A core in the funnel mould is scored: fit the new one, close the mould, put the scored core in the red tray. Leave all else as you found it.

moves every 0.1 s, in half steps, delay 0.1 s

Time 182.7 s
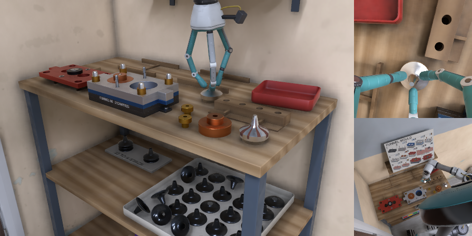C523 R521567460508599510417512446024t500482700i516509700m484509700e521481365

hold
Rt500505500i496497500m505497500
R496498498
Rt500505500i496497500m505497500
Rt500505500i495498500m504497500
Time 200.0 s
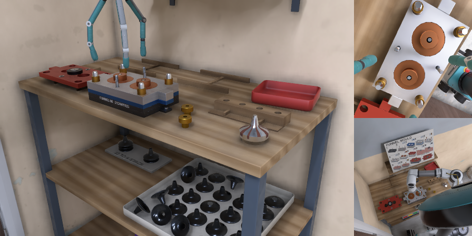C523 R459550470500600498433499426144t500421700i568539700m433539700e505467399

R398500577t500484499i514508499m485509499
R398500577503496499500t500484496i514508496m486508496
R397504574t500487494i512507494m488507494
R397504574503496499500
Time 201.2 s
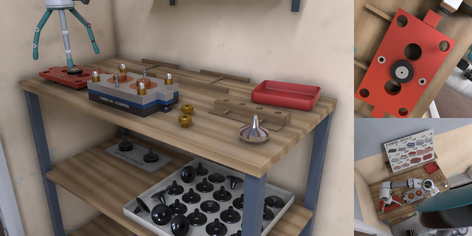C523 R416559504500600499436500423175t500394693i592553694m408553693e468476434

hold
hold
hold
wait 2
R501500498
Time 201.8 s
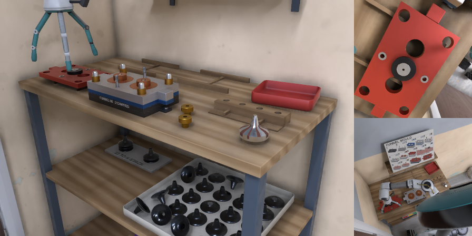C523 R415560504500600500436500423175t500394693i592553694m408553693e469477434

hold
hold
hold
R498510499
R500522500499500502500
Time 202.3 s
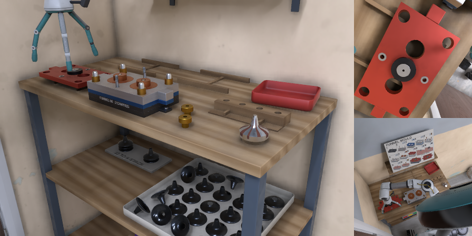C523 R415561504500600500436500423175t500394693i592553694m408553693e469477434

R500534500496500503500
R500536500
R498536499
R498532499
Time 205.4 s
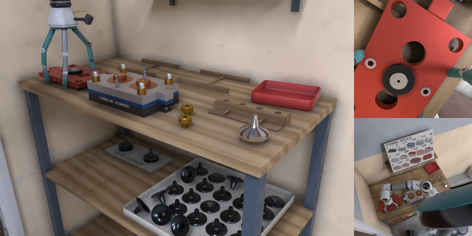C523 R415572504498600497437496423133t500409698i542543702m449543705e469484435

hold
Rt500559504i471458494m524464499
Ri469459493m527464497
Rt500558504i471460494m525465498
Rt500556504i474462494m523467498
Rt500554505i475463496m521468499
R496496498t500553505i477463496m519468499
R496494498t500552505i477464496m518469499
R496492498i478464497
R496490500t500551505m517470500
R496488500
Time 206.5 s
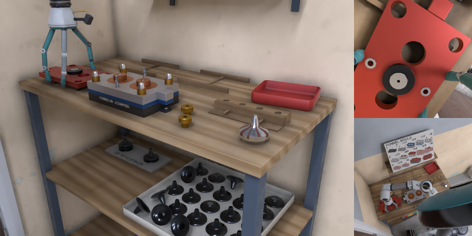C523 R415572504498600497436496423125t500409698i535544703m460544705e469484435

R498486499
R498482499t500550505i480464497
R500476500
R498472499
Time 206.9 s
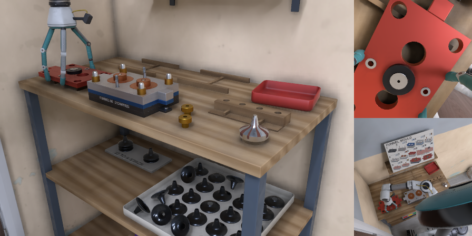C523 R415571504498600497436497423125t500409698i534544703m459544705e469483435

R499472497
R499470497
hold
hold
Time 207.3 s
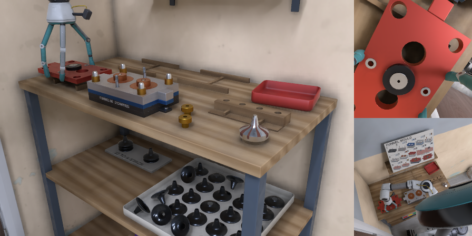C523 R415567504498600497436497423125t500409698i534544703m459544705e469481434

hold
R499492497503500499500
hold
hold
R499474497
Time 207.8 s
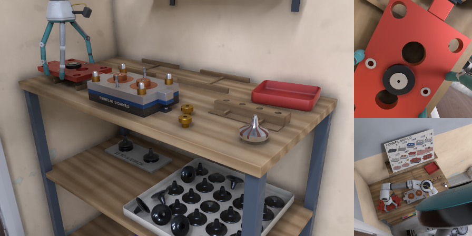C523 R415567504498600498436497423125t500409698i534544703m459544705e469481434

R499458497
R498436499
R499426497
R506420492
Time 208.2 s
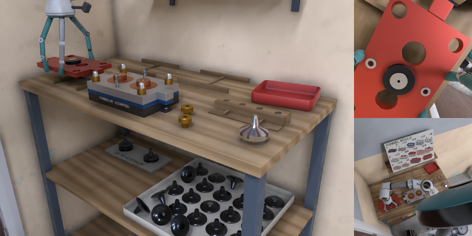C523 R415561504498600498436497423125t500409698i534544703m459544705e469477434

R517424482501500498500m518471499
R535440464
R552460449e559474461
R570478437500500500500e575478449
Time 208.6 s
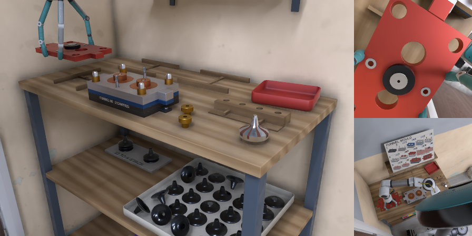C523 R419550500499600498436497423125t500409698i534544703m459544705e475471429

R578486430e580486443
R580488427e583488433
R579490424e580492431
R579492424e577496428
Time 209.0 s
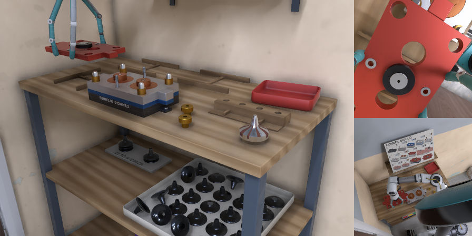C523 R432549489498600498436497423125t500409698i534544703m459544705e489469418

R581492425e571496427
R578492426e568500423
R578490426498498499500e562498422
R578492426e560500417
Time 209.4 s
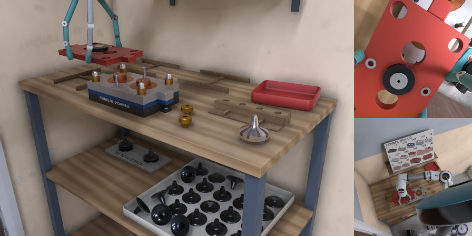C523 R446549476498600498436497423125t500409698i534544703m459544705e502469404

R577492428e553498417
R573492430e549500417
R566492435e542502421
R551498450e533508438
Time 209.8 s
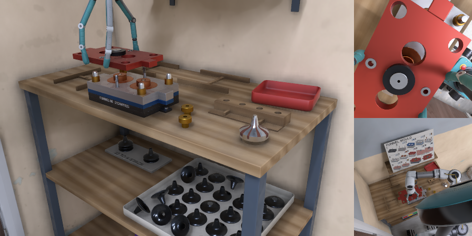C523 R460549463498600497437496422125t500409698i534544703m459544705e511469389

R534504466e523510458
R517512482e513514480
R506514494e506512492
R499508497i480464496m519472499e505510496
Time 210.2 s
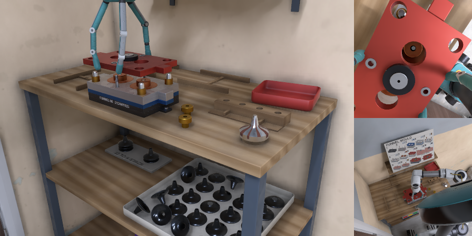C523 R466552457498600496437496422125t500409698i534544703m459544705e514471384

Re501504498
hold
R497492501
hold
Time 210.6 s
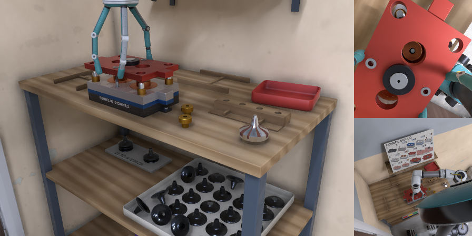C523 R467553457498600496437496422125t500409698i535544703m459544705e514471384

hold
hold
hold
hold
hold
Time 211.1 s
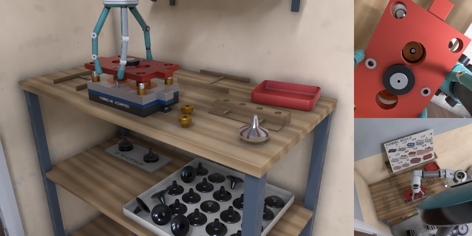C523 R467554457498600496437496422125t500409698i535544703m459544705e514472384

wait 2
R496494500
R496498500502502501500
R496504500e502502496
R498504499
R498500499
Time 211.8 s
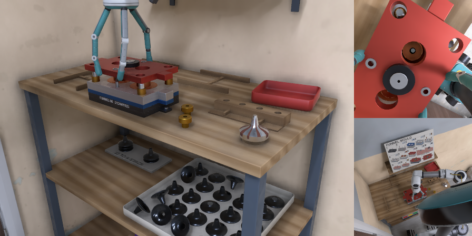C523 R466555457497600496436495423125t500409698i535544703m459544705e514472384

hold
R496492500
R496492500
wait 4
R496490500
hold
hold
R496496500
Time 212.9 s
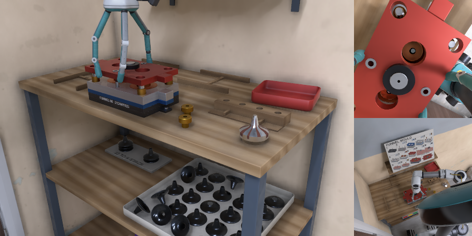C523 R466556457497600496436495423125t500409698i535544703m459544705e514472384

R496502500
R496506500
R496506500
R496502500
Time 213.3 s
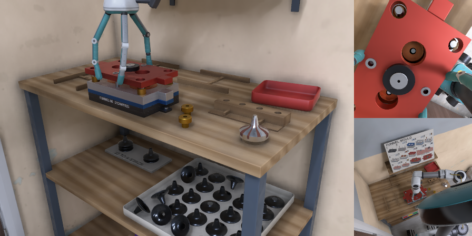C523 R466558457497600496436495423125t500409698i535544703m459544705e514473385

R496500500m516470500
R496500500
hold
R497498501
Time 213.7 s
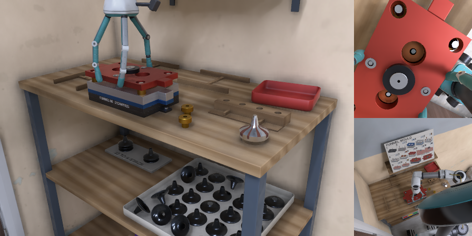C523 R466559457497600497436496423125t500409698i535544703m459544705e514474385

hold
hold
R498496499
R498494499
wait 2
R500494500
hold
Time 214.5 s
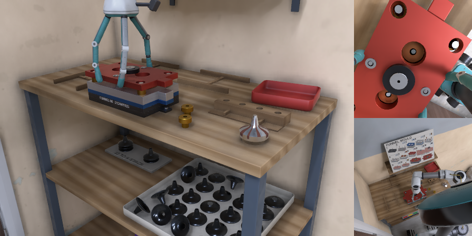C523 R466559457497600497437496423125t500409698i534544703m459544705e514474385

R501494498
hold
hold
hold
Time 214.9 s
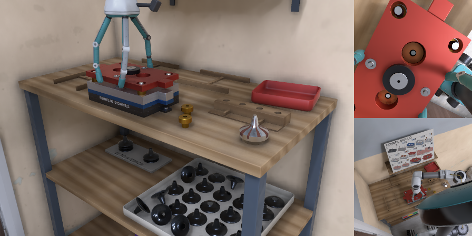C523 R467559457497600497437495423125t500409698i534544703m459544705e514474384

hold
hold
R496494500
R496500500
R496504500
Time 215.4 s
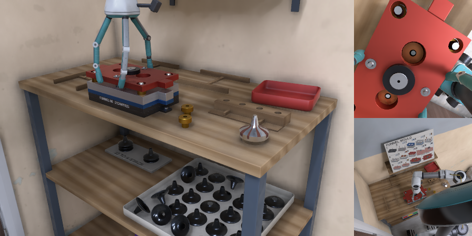C523 R467560457497600496437495423125t500409698i534544703m459544705e514474384

R496504500i481464497m518471500
R496504500
R496502500
R496500500
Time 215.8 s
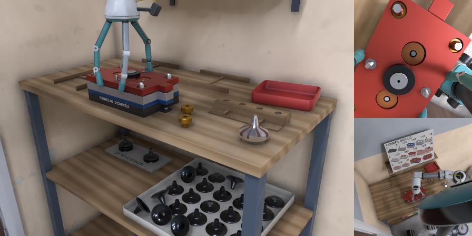C523 R466562457497600496436495423125t500409698i535544703m459544706e514476385

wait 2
R496500500500498500500t500525505i487486500m510488501
R496498500t500501500i499500500m500500501
R496496498t500499500i501500500m499500500
Rt500498500i502499500m498500500
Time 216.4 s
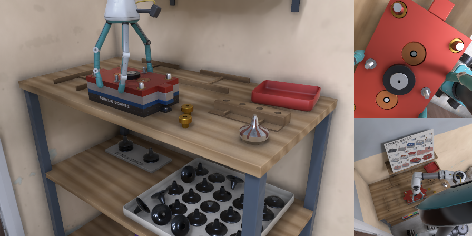C523 R466562457497600497437495423129t500407697i535546703m459546706e514476385

R496494498t500499500i503500500m498500500
R497492501t500499501i503500501m497501501
R497488501t500495501i522505500m479503499
R497480501t500490498i538505499m466505494
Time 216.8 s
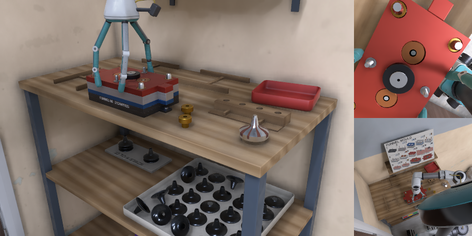C523 R466561457497600497437495422139t500403698i543547704m451547707e514475385

R498472499t500488494i543507493m461507488
R498466499t500490493i532504491m470507487
R498466499t500496497i517503492m483504492
R497468501t500501501i508501496m493501497
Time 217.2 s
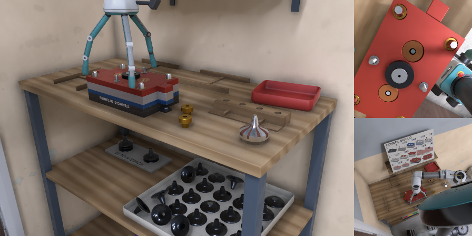C523 R466557457497600497437496422175t500391691i588553695m409554693e514473384

R497478501t500503502m499499500
hold
hold
hold
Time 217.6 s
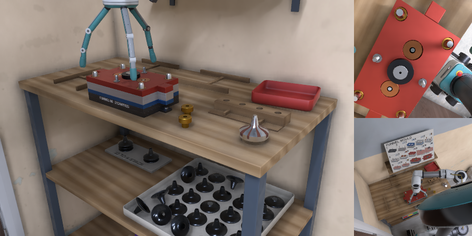C523 R466554457497600497437496422175t500393693i591554694m408553693e514472384

R497494501502472501500t500502502i498498502m501499502
R498490499502442501500t500508505i493495505m506496505
R502482496504418502500t500512506i489493505m510494506e505504491
R508474493504408502500t500513504i489493504m512493505e506500485
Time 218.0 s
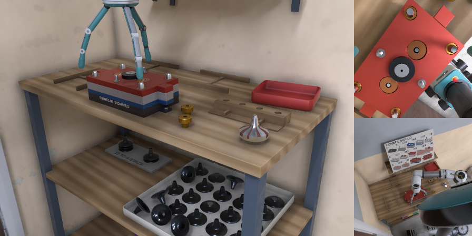C523 R466553457497600497460496408175t500401698i585549698m413550697e514473383

R526476485504404502500t500511501i491495501m510494502
R544482473504400502500t500511500i491494500m509495500
R564494461504390502500t500512500i490494500m510495500
R574496458504382500500t500512500i490494500m510494500
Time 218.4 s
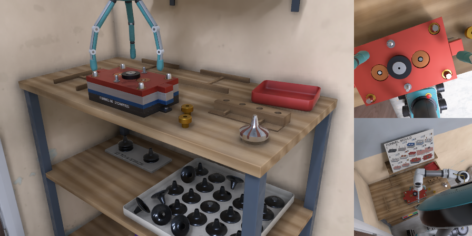C523 R473550453497600498519498402153t500418700i571541700m427542700e517474376

R579498454504376500500t500512500i490494500m510494500e525524423
R579498454504374500500t500512500i490494500m510494500e521520423
R581498455503374499500t500512500i490494500m510494500e518520424
R581498455503374499500t500512500i489494500m510494500e515518422
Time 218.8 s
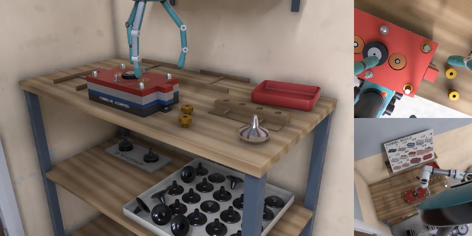C523 R488550445498600499581501441122t500434700i558533700m440534700e521478363

R579500454503376499500t500512500i489494500m510494500
R575504456504382497500t500512500i489494500m510494500
R562516465501402498500t500512500i489494500m511494500
R544530473501426498500t500512500i490494500m511494500
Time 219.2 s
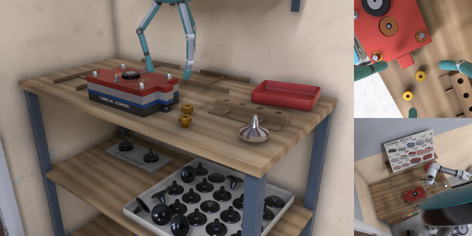C523 R501551437499600500600501507090t500450700i544525699m453527700e523482351

R524552485501454498500t500512500i490494500m511494500
R510566494t500512500i490494500m510494500
R501564498t500512500i490494500m510494500
R498550499t500512500i490494500m510494500
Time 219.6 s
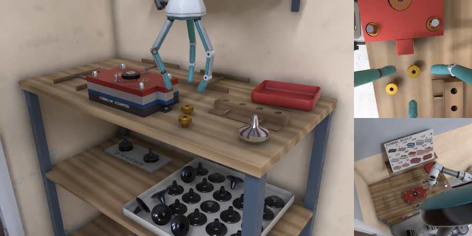C523 R505561435499600500596500527060t500466700i532518700m467519700e523487348

R497528501t500505500i496498500m510494500
Rt500504500i495498500m505498500
Rt500501500i499500500m501500500
Rt500508498i490494498m508496498
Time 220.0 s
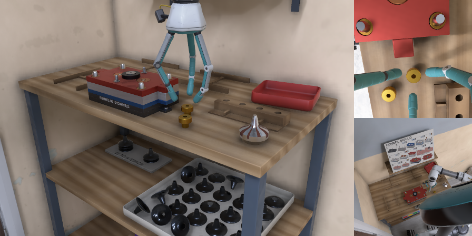C523 R505565436500600501596500527044t500473700i525515700m475515700e523489348

Rt500501500i498499500m502499500
Rt500505499i494496498m507496498
R497506501t500496501i503501501m497501501
R497516501e500502500
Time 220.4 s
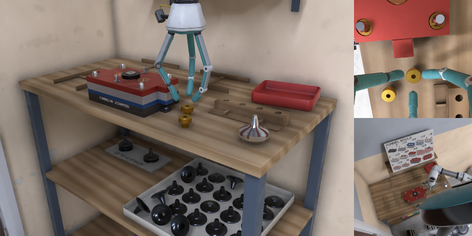C523 R505565436500600501596500527032t500478699i520511698m481511698e523489348

R497524501i503502501
R497526501
R497524501
R498522499
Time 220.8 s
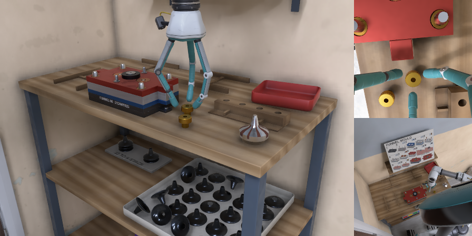C523 R505570436500600501596500527040t500474699i523513699m477513699e523490349

hold
R496506498
hold
R496498500498500499500
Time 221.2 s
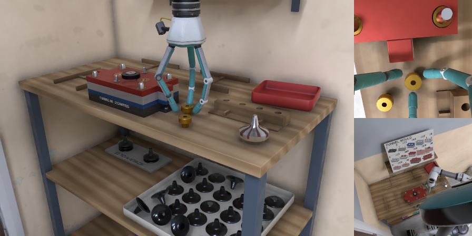C523 R505572436500600501596500527040t500474699i523513699m477513699e523491349

R497498501
hold
Rt500503500i498499500m502499500
Rt500508500i493496500m507496500
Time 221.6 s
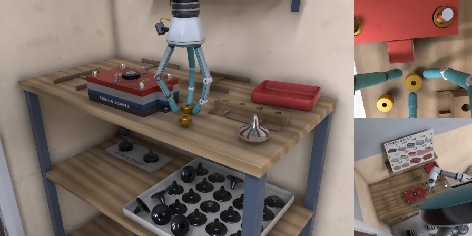C523 R505572436500600500596500527039t500474699i522513699m477513699e523491349

Rt500501500i499499500m502499500
Rt500505498i493496498m508496498
Rt500502500i498499500m502499500
Rt500504501i497498501m503498501
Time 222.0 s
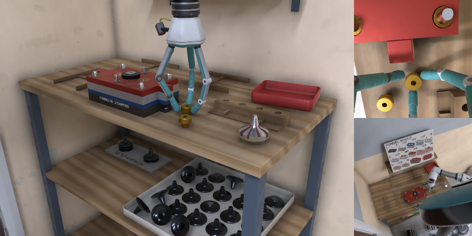C523 R505572436500600500596500527026t500481698i517510699m483510699e523491349

Rt500502501i502502501m498501501
Rt500501500i499500500m502499500
Rt500506498i491495497m509495497
Rt500510496i485491495m515491494
Rt500508497i489493496m512493495
Rt500509497i487493495m513493495
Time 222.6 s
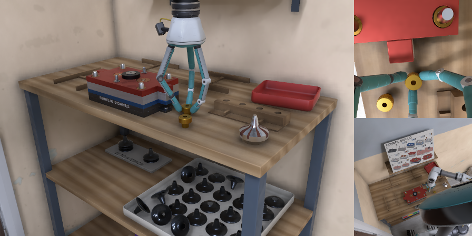C523 R505572436500600500596500527023t500483699i516509699m484509699e523491349

hold
hold
R498480499
R498462499
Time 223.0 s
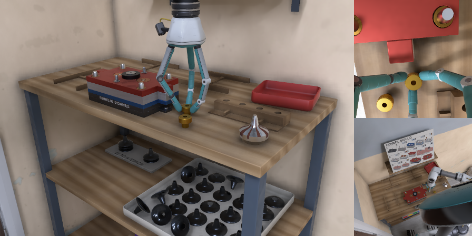C523 R505572436500600500596500527023t500483699i516509699m484509699e523491349

R497432501
R495410502
R493402505500494500500t500510497i485492495m514492495
R487410511500486500500t500512496i483491494m516490494
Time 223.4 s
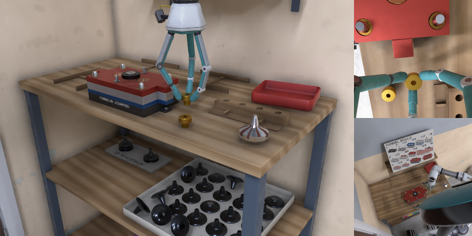C523 R505561436500600500596500527023t500483699i516509699m484509699e523486349

R474428532500464500500t500513496i481490493m518489493e496470534
R456448553500442500500e493474560
R436466577498416499500i482490493e490480587
R423480593500398500500
